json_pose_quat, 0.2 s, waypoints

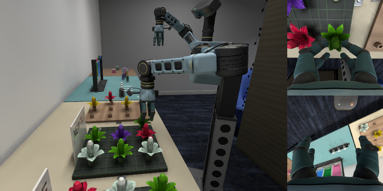R 382 -199 392, 0 0 -100, 0 100 0, 112, tips 19 -66 131, 19 66 131, -19 66 131, -19 -66 131. L 292 419 76, 0 0 -100, 42 -91 0, 29, tips 18 22 131, 19 -23 131, -19 -22 131, -19 22 131. Base. Camera 115 1070 388, 27 -91 -30, -96 -29 2
{"right": {"position": [0.382, -0.199, 0.392], "rotation": [0.001, 0.000, -1.000, 0.001], "gripper": 0.112, "thumb": [0.019, -0.066, 0.131], "index": [0.019, 0.066, 0.131], "middle": [-0.019, 0.066, 0.131], "ring": [-0.019, -0.066, 0.131]}, "left": {"position": [0.292, 0.419, 0.076], "rotation": [0.002, -0.976, -0.216, 0.001], "gripper": 0.029, "thumb": [0.018, 0.022, 0.131], "index": [0.019, -0.023, 0.131], "middle": [-0.019, -0.022, 0.131], "ring": [-0.019, 0.022, 0.131]}, "base": [0.000, 0.000, 0.000]}

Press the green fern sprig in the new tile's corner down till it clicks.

{"left": {"position": [0.294, 0.417, 0.102]}}
